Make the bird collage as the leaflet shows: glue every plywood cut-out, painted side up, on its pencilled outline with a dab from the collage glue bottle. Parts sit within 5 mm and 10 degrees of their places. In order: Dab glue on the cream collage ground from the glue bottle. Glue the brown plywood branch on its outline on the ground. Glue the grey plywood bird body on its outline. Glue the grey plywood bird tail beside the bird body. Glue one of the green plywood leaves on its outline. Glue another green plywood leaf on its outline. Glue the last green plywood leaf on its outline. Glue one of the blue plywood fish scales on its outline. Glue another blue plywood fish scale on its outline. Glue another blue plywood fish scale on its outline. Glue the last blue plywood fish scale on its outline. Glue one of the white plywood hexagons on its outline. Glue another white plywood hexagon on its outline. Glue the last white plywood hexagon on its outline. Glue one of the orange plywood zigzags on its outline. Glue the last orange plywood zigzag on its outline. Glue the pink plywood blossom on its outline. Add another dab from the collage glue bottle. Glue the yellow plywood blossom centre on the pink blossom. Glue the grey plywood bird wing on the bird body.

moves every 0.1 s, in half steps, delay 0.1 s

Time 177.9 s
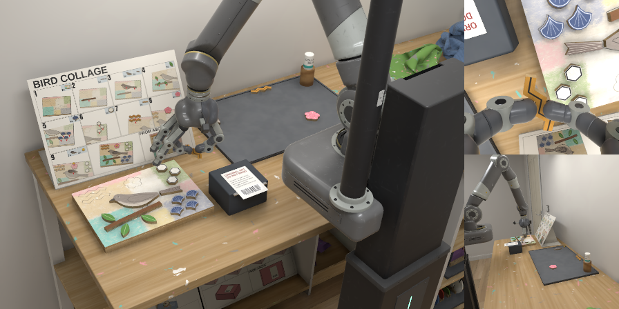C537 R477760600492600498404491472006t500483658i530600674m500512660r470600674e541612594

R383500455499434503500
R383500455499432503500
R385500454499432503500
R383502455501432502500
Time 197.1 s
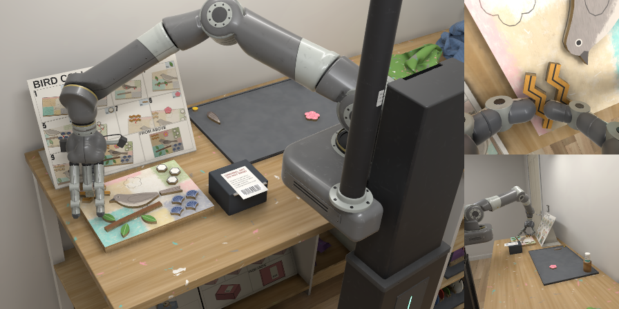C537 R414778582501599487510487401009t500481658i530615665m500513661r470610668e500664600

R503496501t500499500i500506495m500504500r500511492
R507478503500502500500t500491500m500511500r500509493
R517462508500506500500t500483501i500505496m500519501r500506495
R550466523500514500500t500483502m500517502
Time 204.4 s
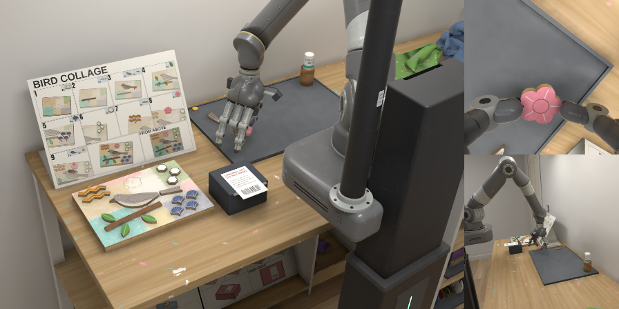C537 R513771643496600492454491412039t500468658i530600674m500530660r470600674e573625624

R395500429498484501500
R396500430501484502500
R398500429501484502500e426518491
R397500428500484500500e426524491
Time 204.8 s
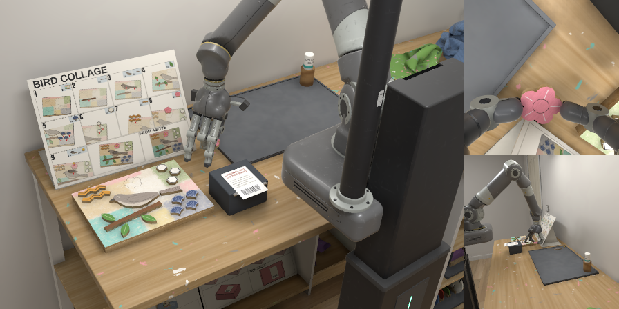C537 R490771627497600491465491407039t500468658i530600674m500530660r470600673e556628622

R396500430498484501500
R395500429499484503500
R399498431501484502500
R405498434500486500500
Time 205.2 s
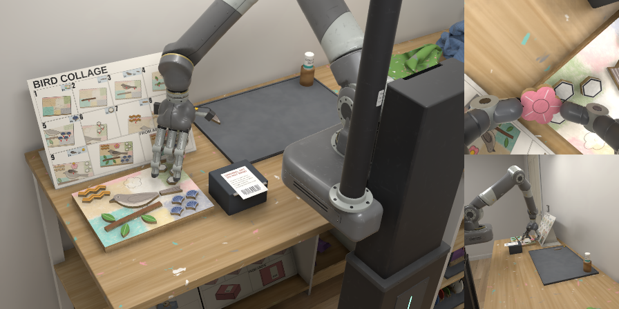C537 R466772610498600491477490403039t500468658i530600674m500530660r470600673e539634619

R411500440500486500500
R424504448501488502500
R439508458499492503500
R459514471499494503500
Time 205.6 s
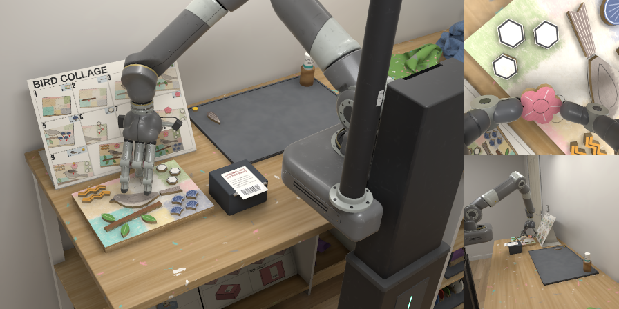C537 R446772597499600491488491401039t500468658i530600674m500530660r470600673e523641613

R476520484501494502500
R489514493
hold
hold
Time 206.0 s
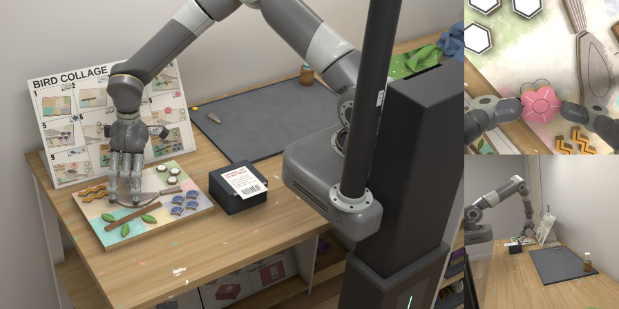C537 R440775592499600491492491401039t500468658i530600674m500530660r470600673e517646611

hold
R502510503500498500500
R502520503
R502520503
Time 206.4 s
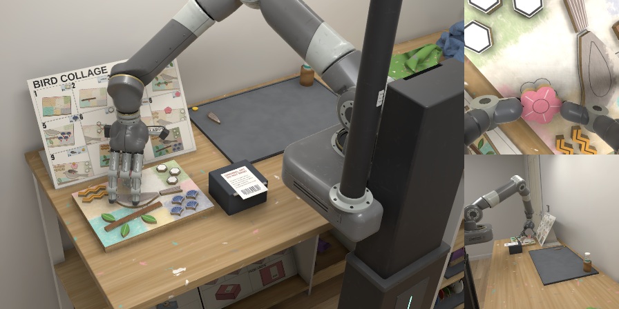C537 R440776593499600491492491401039t500468658i530600674m500530660r470600673e517646611

R501512502
R500510500
hold
hold
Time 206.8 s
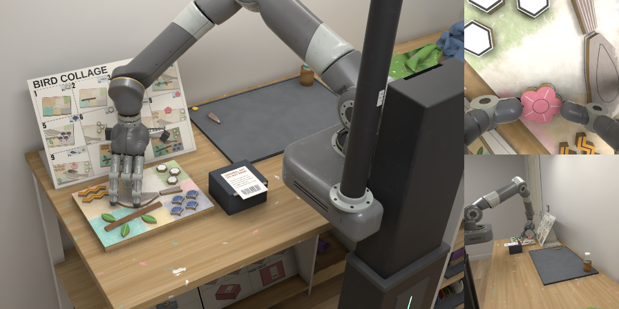C537 R440778593499599489493489401039t500468658i530603672m500530660r470600673e517648612

hold
Rt500502499i500498501m500497499
R501506497t500499500i500500501m500499500
Rt500498500i500500501m500502500
R501506497t500497500i500499500m500503500
Rt500496500m500504500
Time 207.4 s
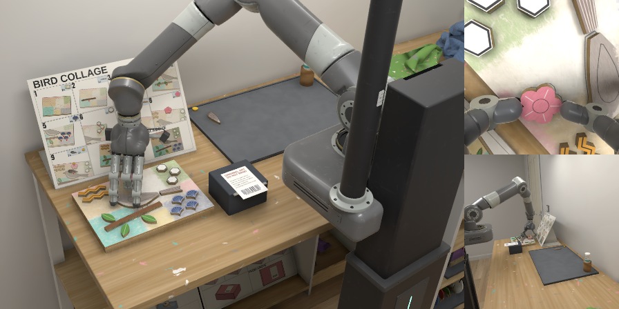C537 R440779593499599489493489401039t500467658i530606671m500530660r470600673e517648612

Rt500497500
R502500499i500496502
R502480499
R503456501503502501500i500496503
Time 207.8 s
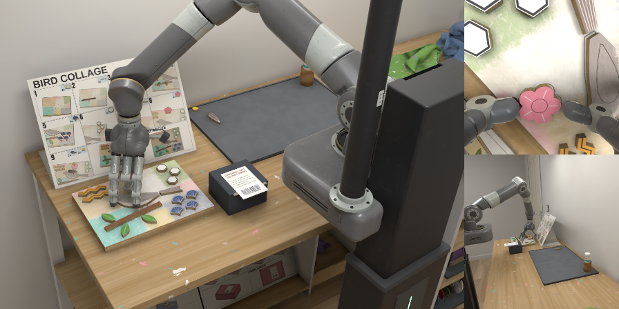C537 R440779593499599489493489401046t500464658i530606670m500533660r470600673e517648612

R508428509503506501500i500504498r500507496
R517412520503508501500i500513492r500514492
R536410539502512499500i500517489r500515491e559440504
R555418558501514497500i500515489r500513491
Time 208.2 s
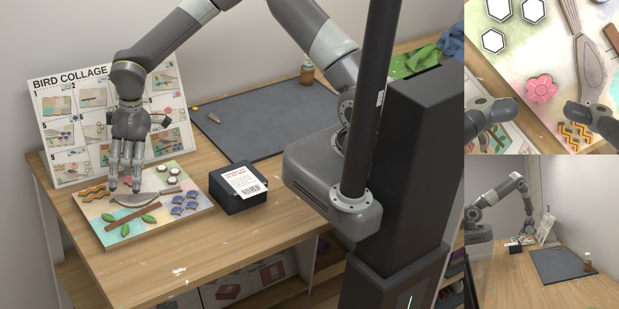C537 R442764595498600491489491401047t500464658i530607670m500534660r470605670e523638610

R571440576501514497500i500510492r500511492
R581462586502512499500r500509493
R584480591502512499500i500504497
R586492593501514497500r500504497
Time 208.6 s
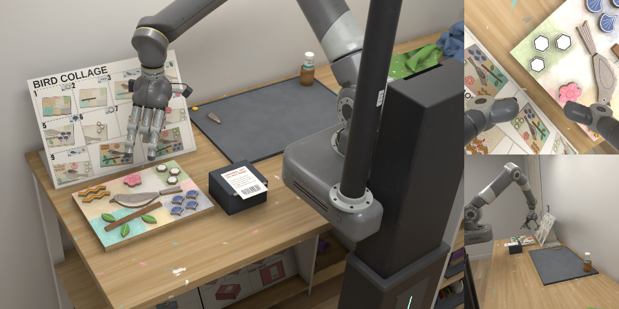C537 R457751611498600493479493403047t500464658i530622659m500534660r470621660e540626613

R586498593501514497500
R586500593502514499500
R587500592502514499500
R584500591502514499500e558498518
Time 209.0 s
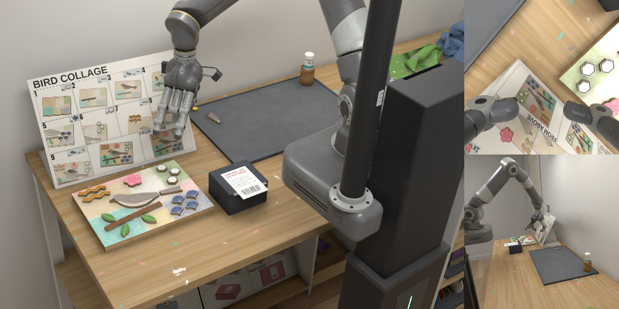C537 R476749632497600494468494405047t500464658i530625657m500534660r470625657e555622616

R584500591501514497500
R586500593501512497500
R586502593502512499500
R584502591502514499500
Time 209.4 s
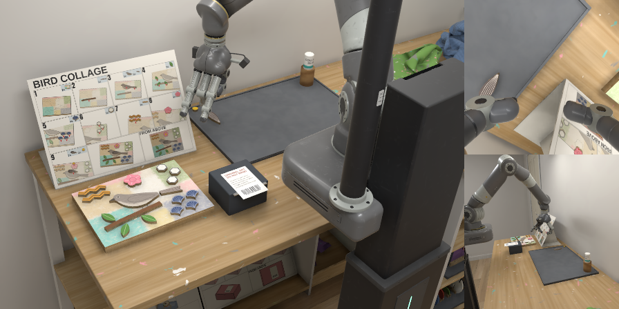C537 R495749653498600495459494409047t500464658i530625657m500534660r470625657e567621620

R586500590503514498500
R584498591503514498500
R584500591502514499500
R586500593502514499500
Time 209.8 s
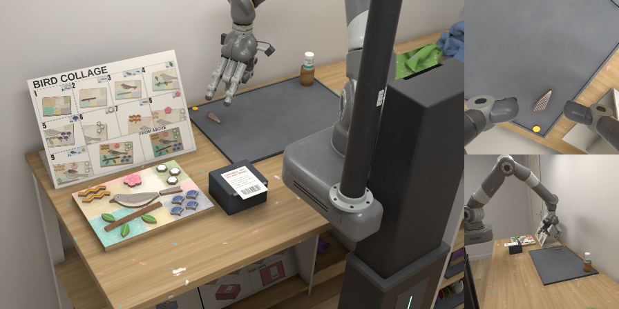C537 R514749673498600497449496414047t500464658i530625657m500534660r470625657e577623623

R586500593502514499500
R582500591503514498500e534530524
R584502591503514498500
R586500593502512499500
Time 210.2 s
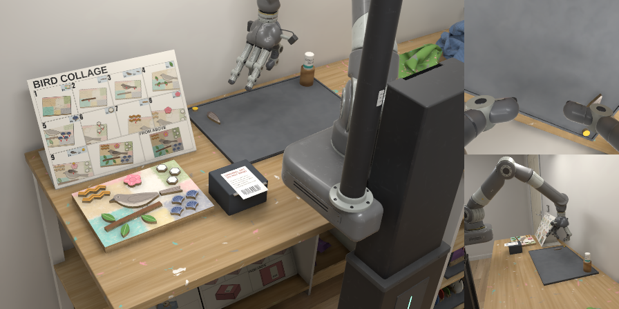C537 R533749694498600498440497420047t500464658i530625657m500534660r470625657e585629628

R586500593502512499500
R584500591503514498500
R581500589503514498500
R578500584503512498500
